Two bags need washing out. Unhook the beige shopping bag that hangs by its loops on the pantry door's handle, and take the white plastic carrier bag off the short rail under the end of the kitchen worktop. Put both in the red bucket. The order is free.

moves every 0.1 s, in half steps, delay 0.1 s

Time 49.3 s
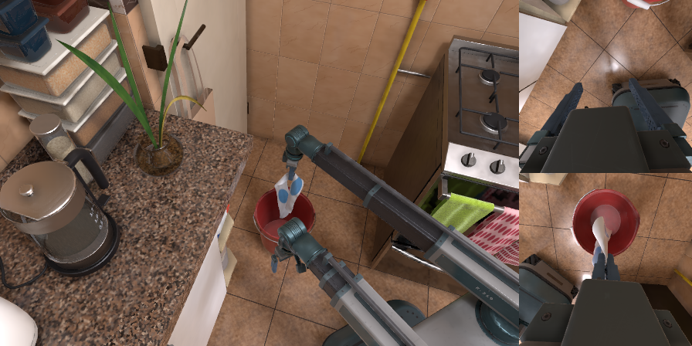C554 R537794459500600500530500595002e553730440 L526793368501600500589500546080e542730347

R501538498e501540498 L501540498e500540500
R502548501e500546500 L501548498e500546500
R502556501e500546500 L500556500e500546500
R502556501e500546500 L500556500e500546500
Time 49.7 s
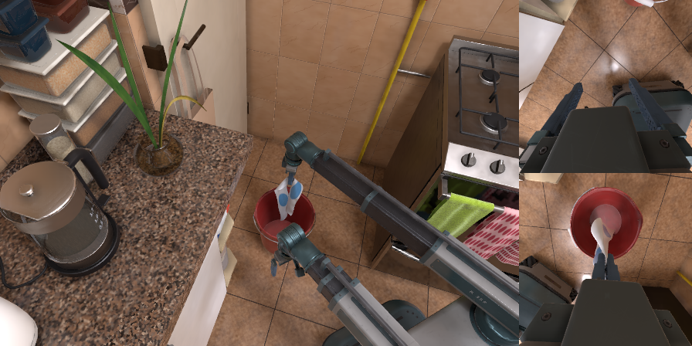C554 R537802459500600500530500595002e553738440 L526802368501600500589500546080e542738347

R501556498e501546498 L500558500e500546500
R501556498e501546498 L503556499e500546500
R501554498e500546500 L503554499e500546500
R500556500e500546500 L501558498e500546500
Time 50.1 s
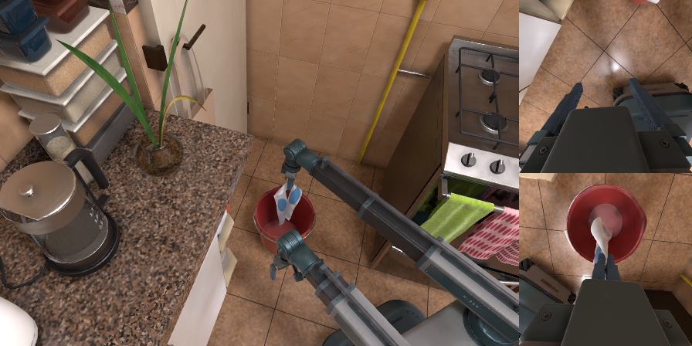C554 R537814459500600500530500595002e553751440 L526813368501600500589500546080e542751347

R500556500e500546500 L500556500e500546500
R500554500e500546500 L500556500e500546500
R501556498e501546498 L500556500e500546500
R501554498e501546498 L501554498e500546500
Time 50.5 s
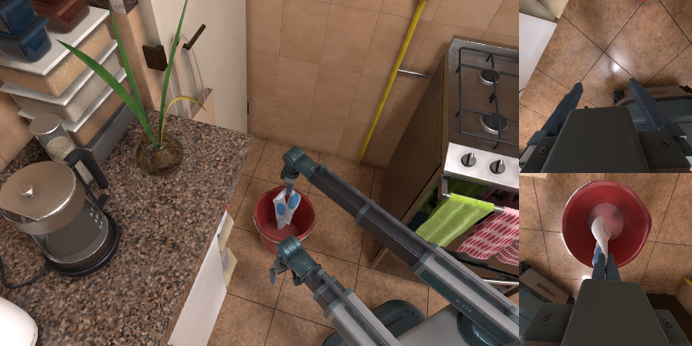C554 R537824459500600500530500595002e553761440 L526823368501600500589500546080e542761347

R501554498e500546500 L501554498e500546500
R500554500e500546500 L502556501e500546500
R500554500e500546500 L500554500e500546500
R502554501e500546500 L500556500e500546500
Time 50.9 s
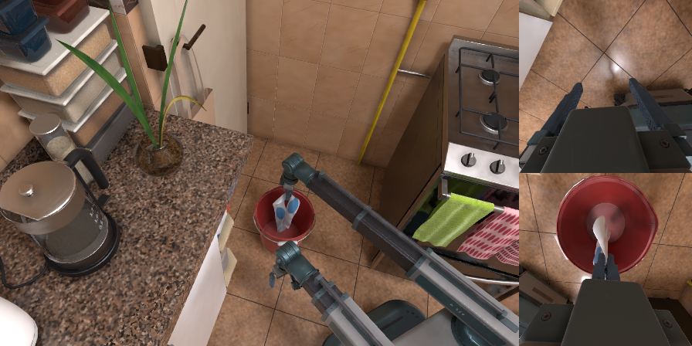C554 R537832459500600500530500595002e553768440 L526832368501600500589500546080e542768347

R502552501e500546500 L501552498e500546500
R500544500e500546500 L503544499e500546500
R501532498e501534498 L500532500e500534500
R501514498e501518498 L500514500e500518500
